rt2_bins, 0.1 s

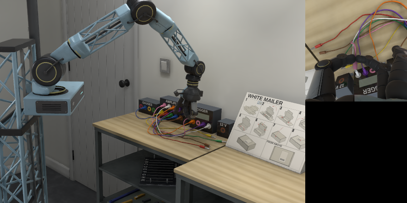R 724 258 109, -9 -1 -100, -36 93 2, 0, tips 0 -13 158, 30 108 170, 0 8 161, -30 107 170. Base. Camera 548 -1797 757, -1 97 -26, 100 1 1

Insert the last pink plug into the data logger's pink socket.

0 127 137 131 127 125 155 255 128 129 127 128 126 129 128 128 128 128 127 129 128 128 128
